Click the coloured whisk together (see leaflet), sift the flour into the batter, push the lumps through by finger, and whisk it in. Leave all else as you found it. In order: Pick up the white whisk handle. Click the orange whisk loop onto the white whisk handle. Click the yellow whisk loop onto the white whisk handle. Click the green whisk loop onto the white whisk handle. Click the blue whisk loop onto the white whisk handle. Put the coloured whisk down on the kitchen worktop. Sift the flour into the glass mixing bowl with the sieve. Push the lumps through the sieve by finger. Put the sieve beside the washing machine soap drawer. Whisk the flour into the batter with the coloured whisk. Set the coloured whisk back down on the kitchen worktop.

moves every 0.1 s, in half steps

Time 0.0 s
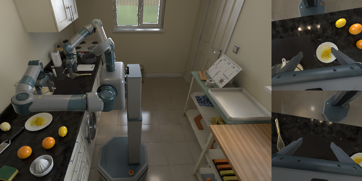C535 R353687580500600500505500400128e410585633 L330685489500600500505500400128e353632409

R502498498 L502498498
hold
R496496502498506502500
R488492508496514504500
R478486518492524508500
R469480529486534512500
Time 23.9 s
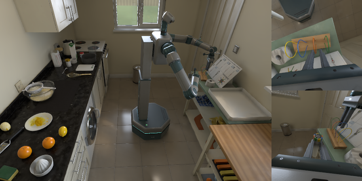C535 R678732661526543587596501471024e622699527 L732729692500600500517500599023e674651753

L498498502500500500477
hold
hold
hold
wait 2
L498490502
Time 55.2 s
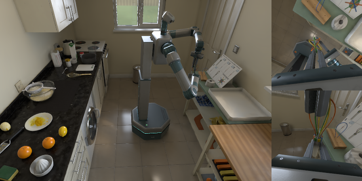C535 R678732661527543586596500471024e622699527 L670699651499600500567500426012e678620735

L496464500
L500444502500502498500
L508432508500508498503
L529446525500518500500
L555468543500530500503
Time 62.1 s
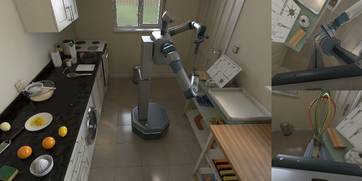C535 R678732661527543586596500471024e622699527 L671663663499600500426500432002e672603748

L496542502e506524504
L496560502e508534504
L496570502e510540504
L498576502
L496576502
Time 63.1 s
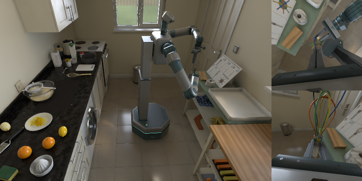C535 R678732661527543586596500471024e622699527 L671692663499600500426500432002e676620748

L498520502
L498510502
hold
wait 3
L498500502
L498504502
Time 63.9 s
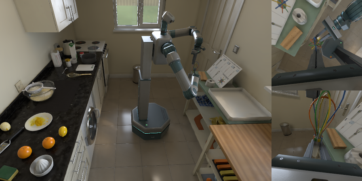C535 R678732661527543586596500471024e622699527 L671694663500600500426500432002e676622748

L496508502
L496510502
L496510502
L498508502
L498508502
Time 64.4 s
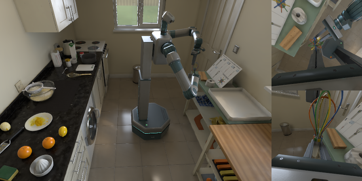C535 R678732661526543586596500471024e622699527 L671697663500600500426500432002e676623748

L498510502
hold
L498504502
hold
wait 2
L496504502
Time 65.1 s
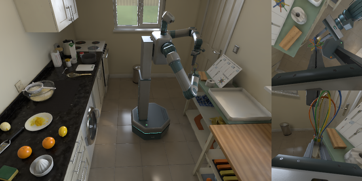C535 R678732661527543586596500471024e622699527 L671698663500600500426500432002e676624748

L498512502
L498518502
L498520502
L498522502
L496526502
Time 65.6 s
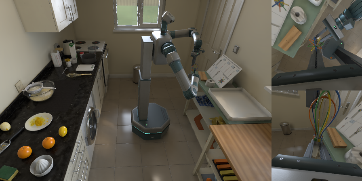C535 R678733661526544586596500470024e622699527 L671701663500600500426500432002e676626748

L496526502
L496526504
L496520504
L496514504
L496502502
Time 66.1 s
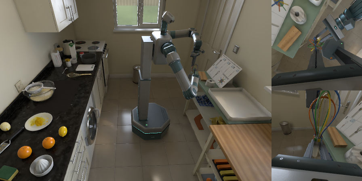C535 R678734660527545585595500470024e621700527 L671702663500600499426499432002e676627748

L496490502
L496482502
L496480502
hold
L498492502
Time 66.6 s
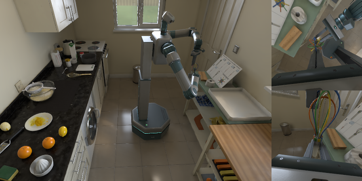C535 R678731661526543586596500471024e622699527 L671699663500600500426500432002e676625748

L498494502
hold
hold
L496496502498500500510
hold
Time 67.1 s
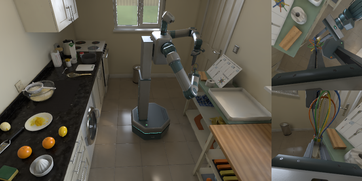C535 R678732661527543586596500471024e622699527 L671699663500600500426500432012e676625748

L498498502
L498498502
L496486502
L496468504
L494442504e494458502
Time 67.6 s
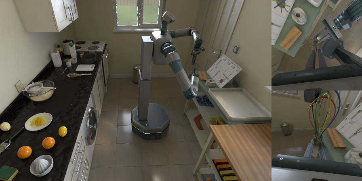C535 R678732661527543586596500471024e622699527 L671695664500600500426499432012e676624748

L496422506500500500506
L504414502500496498500
L520420496500492496518
L550440483498484494500
L579462470498476490512
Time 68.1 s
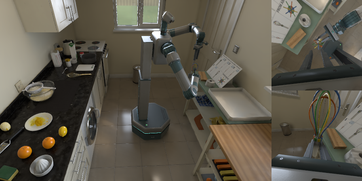C535 R678732661527543586596500471024e622699527 L676679662502600499431501428048e674612748

L601482462496470488500
R500496500 L611496458494466484500
R504490488500502500500 L615506456492464484500
R511482470500504500500 L617514455492464482500
R525468443500510500500 L617520455492464484500
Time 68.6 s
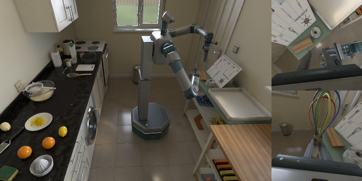C535 R680730657528543586595500469024e621698525 L701680652513599497452503412048e676613739

R536454419500514500500 L617524455490466484500
R544446401500516500500e485418436 L611526456490466484500
R550440393500518498500e483406434 L603524460490468484500
R552438391500518498500 L583520470492474486500
R552438391500518498500 L560514479492482488500
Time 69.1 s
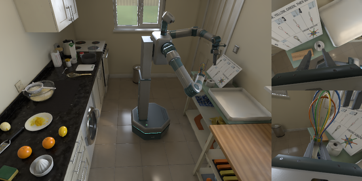C535 R690719635539543581590500457024e617680512 L724685643523597495474501403048e678618728

R550438391500518500500 L532508489
R550438391500518500500
R550436391498518500500
R550432391498518498500
R548428393500518498500
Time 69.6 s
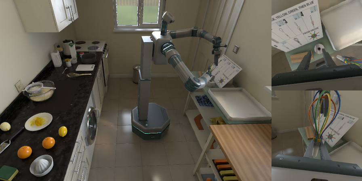C535 R702705610549544575584500445024e610660502 L727686642525596494477500403048e679619726

R548424395500518498500
R546422399500518500500
R546420401500516500500
R546418401500516500500
R546418399500516498500
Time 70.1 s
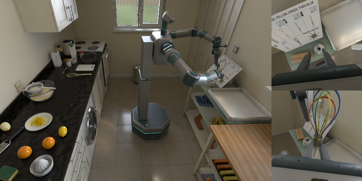C535 R712690589558544569577500436024e603645498 L727686642526596494477500403048e679619726

R546418399500518498500
R544420399500518498500
R544420403500516500500
R540426409498516500500
R530440427498512500500
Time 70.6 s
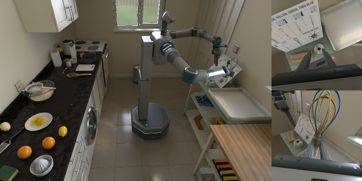C535 R723673567566544561568500427024e598637496 L727686642526596494477500403048e679619726

R521458450500510498500
R509476474
hold
hold
R498496502
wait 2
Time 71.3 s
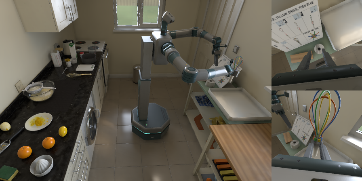C535 R726668560569543558565500424024e598636496 L727686642526596494477500403048e679619727

B501499498
B502498495
B504497491
B505496487
B507494483
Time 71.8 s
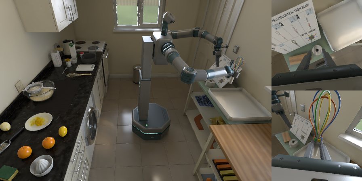C535 R725667553571543556562500422024e595636494 L728686636525596493474500404048e682619722

B508492480
B510491476
B511490472
B513488468
B514487465
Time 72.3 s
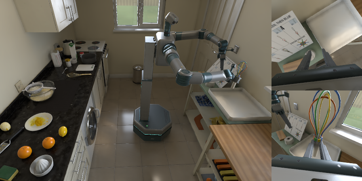C535 R719667531576543549554500416024e585636486 L731686613524596490464500407048e693619705

B515486462
B517485458
B518483454
B519482451
B520480449
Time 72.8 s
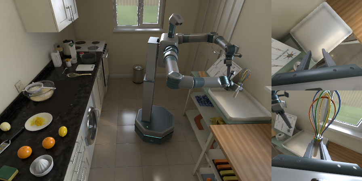C535 R707668501582543537541500409024e565636476 L731686580523596487450500413048e708619674

B522479445
B523478442
B524478439
B524476437
L498496504 B525475434
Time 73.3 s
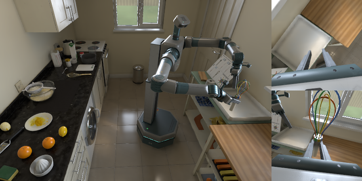C535 R677668456589543515517500401024e537636468 L720686527518597481430500428048e720619629

B526474432
B528473429
B528472427
B529471425
B530471423
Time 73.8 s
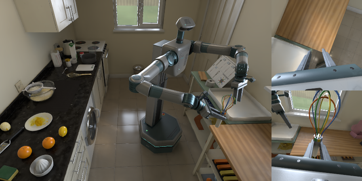C535 R632668417590543490489500401024e501636466 L692686473513597477413500450048e721619572

B530470421
B530469420
B531468419
B532468417
B532468416
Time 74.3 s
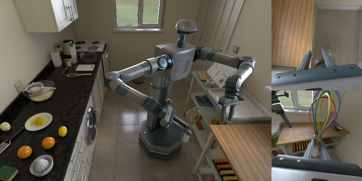C535 R577668391584543466462500407024e461636476 L651686428506597475403500476048e703619510

B533467415
B533467414
B533467413
B533466412
B533466412
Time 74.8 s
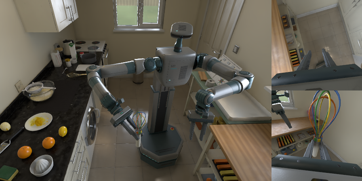C535 R499667382566543438432500427024e424635499 L581686390497597474401500512048e664619453

B533466413
B533466413
B534466412
B533467412
B533467413
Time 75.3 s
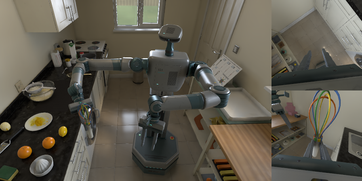C535 R429668398542543420412500453024e397635534 L509686379488597477410500544048e608619412

B533467414
B533467415
B532467416
B531468417
B531469419
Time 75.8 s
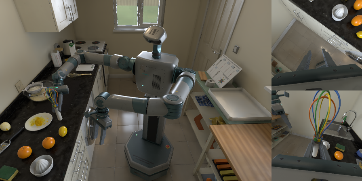C535 R370668435515543411401500484024e382635574 L440686392482597482429500570048e544619391

B531469420
B530470421
B529471423
B529471426
B528472428
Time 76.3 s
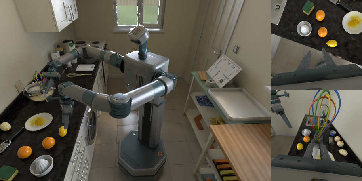C535 R329667484488543411401500513024e381636614 L383686422477597488452500588048e482619391

B527473429
B526474431
B526475434
B525477437
B524478440
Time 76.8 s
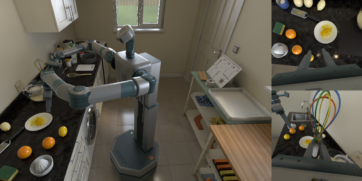C535 R306668533466543416407500537024e389636647 L343686460475597494476500597048e430619406

B522478443
B521479446
B520481448
B519482451
B518483455
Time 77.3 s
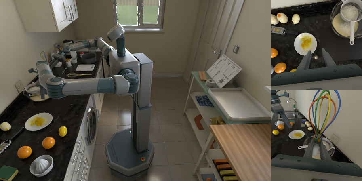C535 R297668576450543425416500555024e402636671 L319686496474597499495500600048e393619427

R504496498502500500500 B517485459
B515486462
B514487465
B512489469
B511490472
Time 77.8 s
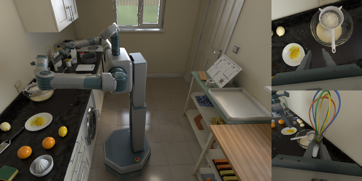C535 R296668605441544432424500565024e413636686 L307686523474597502509500600048e370619445

B510491476
B508493480
B506494484
B505495487
B504497491
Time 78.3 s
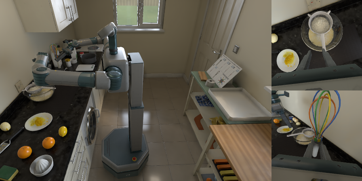C535 R297667619437544436429499570024e419636693 L303686537474596504515500599048e359619456

B502499495
hold
hold
hold
hold
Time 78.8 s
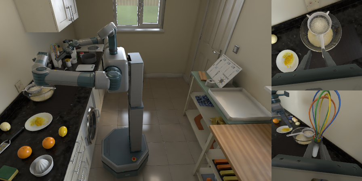C535 R297667620436544437429499571024e420636693 L303686537474596504516500599048e358619457

hold
R492508506500504500500 L498508508
R482522516500508500500 L492520518
R463544531500514500500 L483542536
R445562547500520500500 L473558549
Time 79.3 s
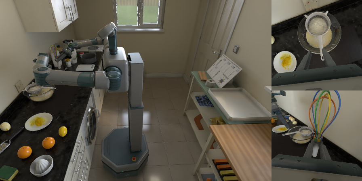C535 R294671623434544439432500574024e419638693 L301689540474597504516500599048e357621461

R431578557500524500500 L471572547
R427586564502526500500 L473572537500500500500
R425586564502528500500 L480568520
R425582564502526500500 L486556508
R423580566500522500500 L490540498500500502500
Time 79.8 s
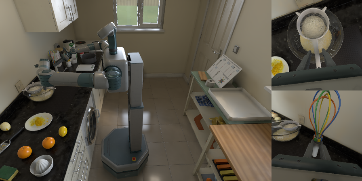C535 R275692638424545453448500585024e411650690 L295706548475597504515500599048e356631472

R423574566500516500500 L494526498500500502491
R429572562 L498514500
R441568551 L502506500500500500472
R463562533
R480554516 L504498498500500500491
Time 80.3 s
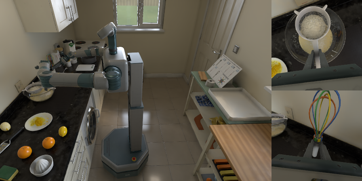C535 R262707649422545457452501588024e400666681 L294709548475597504515500599019e356634473

R494538506 L504498498500500500490
R500524502 L504498498500500500490
R502510500
hold
hold
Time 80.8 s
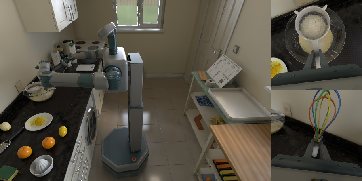C535 R261713650421545458453500588024e399670679 L294709548475597504515500599019e356634473

R504498498500500500518
hold
hold
hold
R502496498502500500504
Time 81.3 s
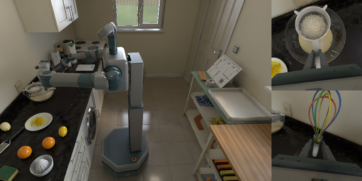C535 R261713650421545458453500588046e399670679 L294709548475597504515500599019e356634473

hold
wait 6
R504496498
hold
hold
R512492502 L504490498
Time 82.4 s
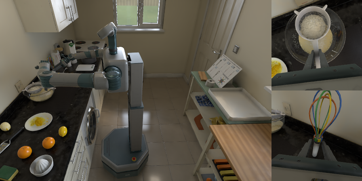C535 R261713650421545458453500588046e399670679 L294709548475597504515500599019e356634473

R522484508 L502482496500502500500
R540474517 L500470492500508500500
R555464525500500500497 L500464486500516502500
R565460523500500498500 L497466474500528504500
R566458509502498494484 L493476462502540504500
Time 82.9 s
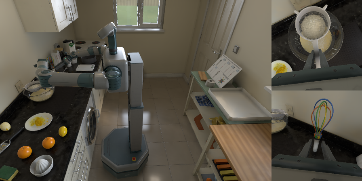C535 R271708654421546458453500588029e407663685 L293703546476597507528500596019e356631470

R559460475504498486500 L491486450502548502500
R549460439506498478482 L489492446500552502500
R540464405509496470500 L489492448500554502500
R536464385511496464492 L489492448500554502500
R529468377513498460500 L491492448500554502500
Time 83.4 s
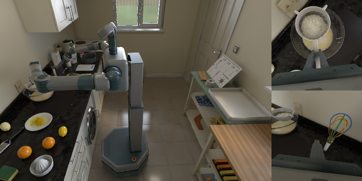C535 R280700640431560459451503587000e409651689 L291702535480597515560500580019e357632457

R521468376515498458500 L491492448502554502500
R515468378515498460500 L491490450502554502500
R511470384513498462500 L493492452502550502500
R510476406511498470500 L495494462500540502500
R509482432508498478500 L493494460500528502500
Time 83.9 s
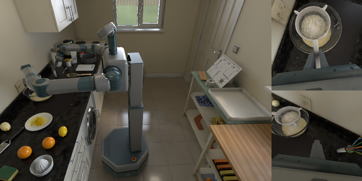C535 R283694613454582467452508587000e389656678 L288701524487597522588500548019e358634449

R507488464504500488500 L474494421
R506494484502500494500 L462494397502506502500
L512496520
L567496653
L534496575
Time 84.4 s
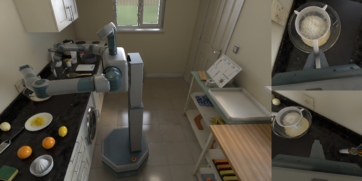C535 R283693609457585468452509587000e384656675 L290701529488597523590501544019e358635449

L466494413
L481496444
L544500583
L525498547
L464494411
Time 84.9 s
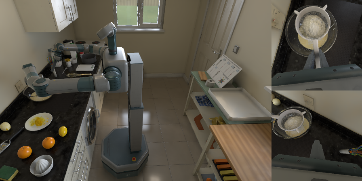C535 R283693609457585468452509587000e383656674 L291701529488597523590501544019e357635452

L483494452
L546498589
L525498547
L464494407
L481494448
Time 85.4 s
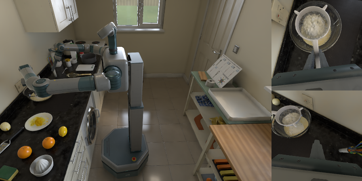C535 R284694611457584468452509587000e384656674 L286701518488597522590501544019e358635448

Re494506494 L546498587e491496556
L525498547
L464494409
L481494450
L544500587
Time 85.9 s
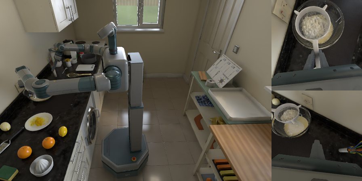C535 R284693610457585468452509587000e384656675 L287701520489596524589500545019e359635445

L525500547
L464494407
L483494448
L546498587
L525498547
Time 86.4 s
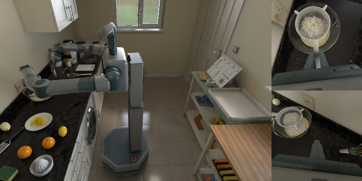C535 R283693609457585468452509587000e384656674 L291701528488596524590500544019e358635449

L464494409
L481494450
L546500587
L525498547
L460494397
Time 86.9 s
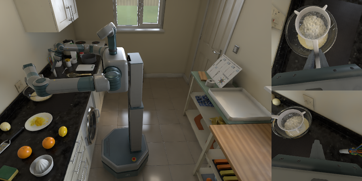C535 R283693609457585468452509587000e384656674 L291701529488597523590501544019e357635452

L453494383
L504500490
L533498567
L529494559
L513494524500502500500
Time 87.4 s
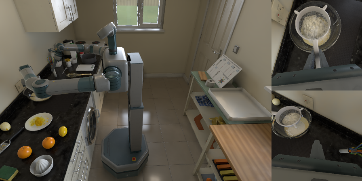C535 R283693610457585468452509587000e384656674 L288701523488597523590501544019e358635448

hold
L502498494
hold
hold
R504498500
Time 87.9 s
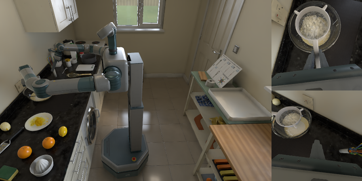C535 R283693610457585468452509587000e384656674 L288701523489597523590500544019e358635448

hold
R502498498
hold
hold
hold
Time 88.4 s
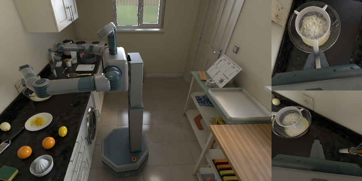C535 R283694610457585468452509587000e384656674 L288701523489597523590500544019e358635449

hold
L477496434
L462496401
L508496512
L567498649e484492580
